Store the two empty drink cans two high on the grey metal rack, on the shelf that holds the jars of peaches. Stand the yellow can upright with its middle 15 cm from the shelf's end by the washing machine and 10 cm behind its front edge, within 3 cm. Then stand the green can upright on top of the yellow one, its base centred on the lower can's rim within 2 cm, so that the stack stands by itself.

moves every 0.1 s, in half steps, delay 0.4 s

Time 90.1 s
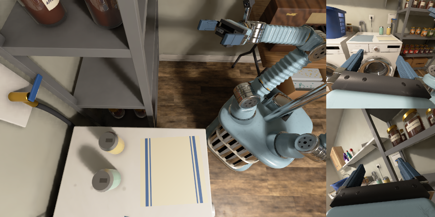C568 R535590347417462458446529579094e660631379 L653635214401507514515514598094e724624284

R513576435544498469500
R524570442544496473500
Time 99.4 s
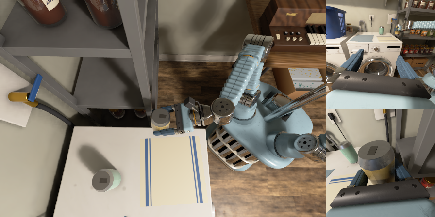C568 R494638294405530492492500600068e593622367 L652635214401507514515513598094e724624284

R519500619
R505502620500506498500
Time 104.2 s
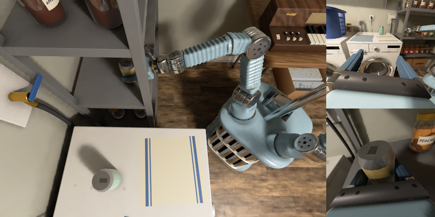C568 R457650354405531501501500600068e590624373 L652635214401507514515514598094e724624284

R518494501
R540492501500500502500
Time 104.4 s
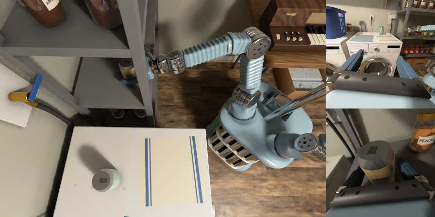C568 R457650354405531501501500600094e590624373 L652635214401507514515514598094e724624284

R570486501
R590484499500500502500
R608482498500500502500
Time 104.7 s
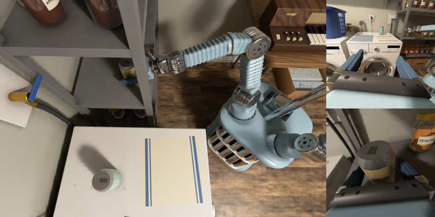C568 R457650354405531501501500600094e590624373 L652635214401507514515514598094e724624284

R616482495500500502500
R620482489500498502500
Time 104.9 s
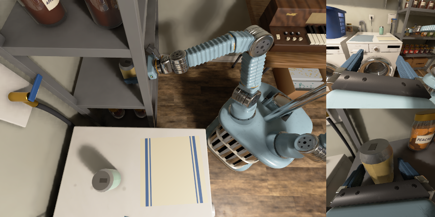C568 R462649354405530501501500600094e593624375 L652635214401507514515514598094e724624284

R617482477500496502500
R611484460500494502500
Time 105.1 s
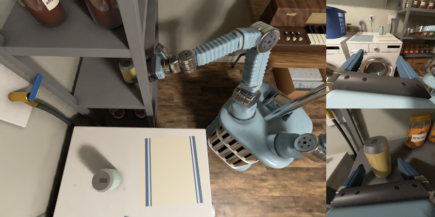C568 R469648354405530501501500600094e600623380 L652635214401507514515514598094e724624284

R602484440500490502500
R586486417500488504500
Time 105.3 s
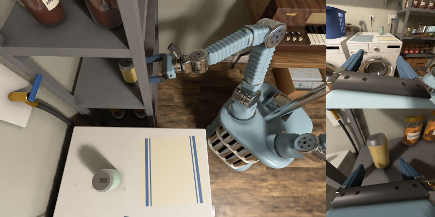C568 R483646354404528501501500600094e609624387 L652635214401507514515514598094e724624284

R571488402498484504500
R550492386498482504500
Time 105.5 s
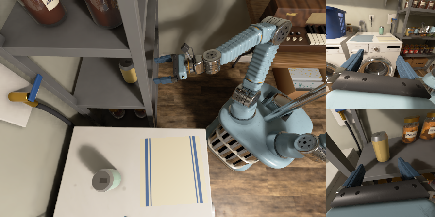C568 R494644351404527499499500600094e617626392 L652635214401507514515514598094e724624284

R533492379498480504500
R515496375498480504500
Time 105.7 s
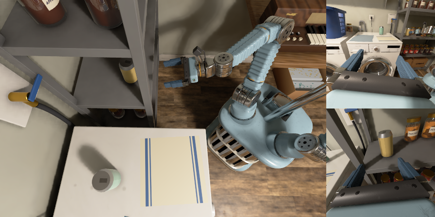C568 R504643345403526496496500600094e622628396 L652635214401507514515514598094e724624284

R503496373498480504500
R493498374498480504500
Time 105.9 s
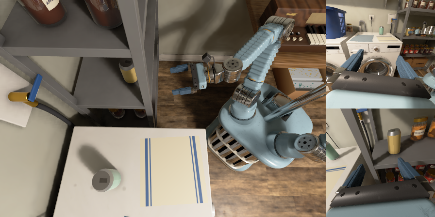C568 R510642335403524491491500600094e624628397 L652635214401507514515514598094e724624284

R485498375498480506500
R473500380498480506500
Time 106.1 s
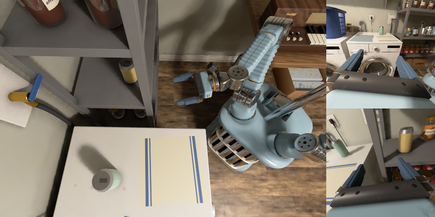C568 R512642326404523486486500599094e621627395 L652635214401507514515514598094e724624284

R463500382498480506500
R450502389498482506500
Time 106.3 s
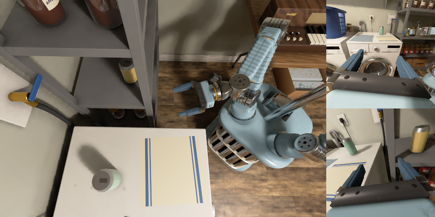C568 R513642311405521478478501598094e615625391 L652635214401507514515514598094e724624284

R438504396498484506500
R427504405498484504500
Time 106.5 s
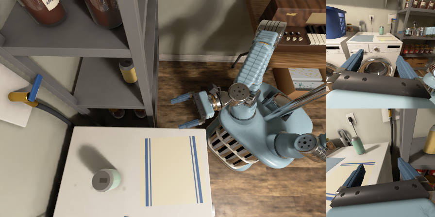C568 R511642299406520472472501596094e609623385 L652635214401507514515514598094e724624284

R419506414498486504500
R412506422498488504500
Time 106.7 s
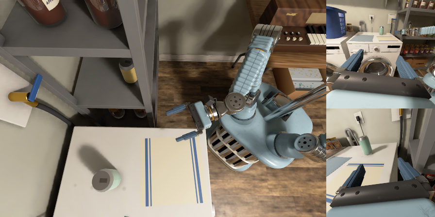C568 R507642287408518466466500594094e602622378 L652635214401507514515513598094e724624284

R404508429498490506500
R403506439498490504500
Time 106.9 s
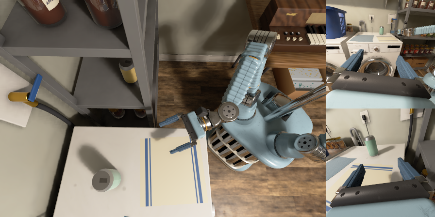C568 R501643276409517462461500592094e595622370 L652635214401507514515513598094e724624284

R406506447498492504500
R418504454498492504500
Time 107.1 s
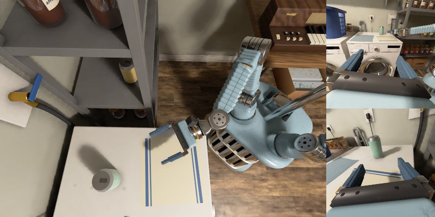C568 R493644268411516458457500590094e589623362 L652635214401507514515513598094e724624284

R431504463
R448500476498496502500
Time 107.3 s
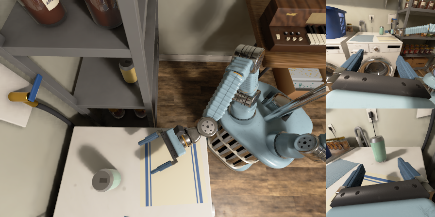C568 R483645261412514455454500589094e582625354 L652635214401507514515513598094e724624284

R463498483
R479496494500498502500
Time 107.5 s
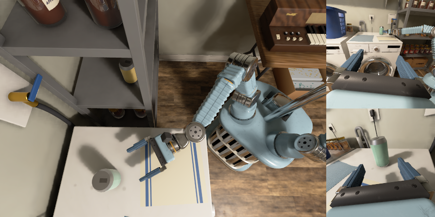C568 R474646255413514452452500588094e576629348 L652635214401507514515514598094e724624284

hold
hold
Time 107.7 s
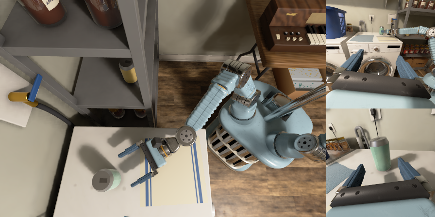C568 R469647252414513451451500587094e571633343 L652635214401507514515513598094e724624284

hold
hold
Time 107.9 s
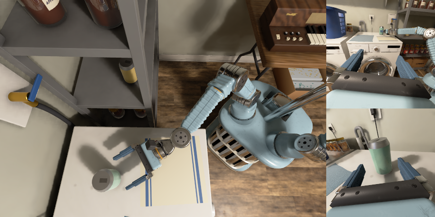C568 R465647250414513450450500586094e568635339 L652635214401507514515514598094e724624284

R485498493
R471502486
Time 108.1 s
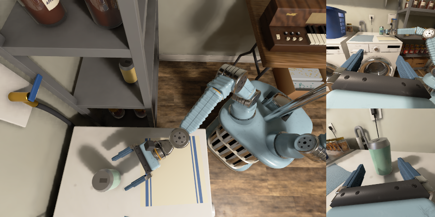C568 R464647249414513450449500586094e568635339 L652635214401507514515513598094e724624284

R454506475
R446506474498500500500
R448504474
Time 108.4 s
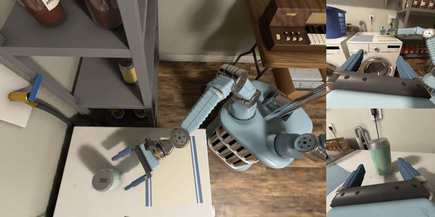C568 R464647250414512450449499586094e568635339 L652635214401507514515514598094e724624284

R456504479
R467500484
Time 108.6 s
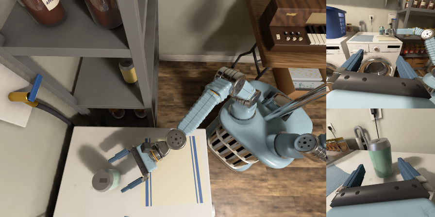C568 R461648247414512450449500586094e566637336 L652635214401507514515513598094e724624284

R477498490
R488496495
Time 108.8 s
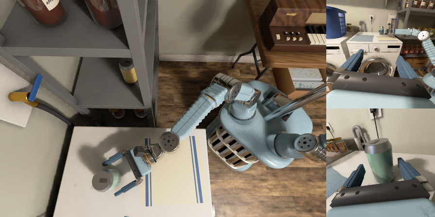C568 R456648245415512450449500586094e563641332 L652635214401507514515514598094e724624284

R496496500
hold
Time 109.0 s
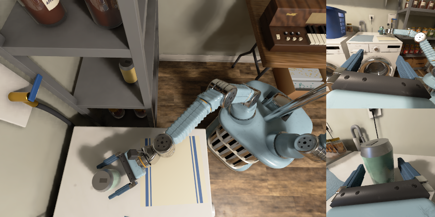C568 R451649243415512450449500586094e560646328 L652635214401507514515513598094e724624284

R502498502500500500472
hold
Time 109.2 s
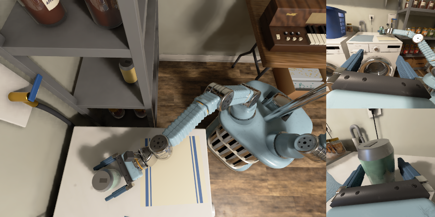C568 R449650242415512450449500586094e558649326 L652635214401507514515513598094e724624284

hold
hold
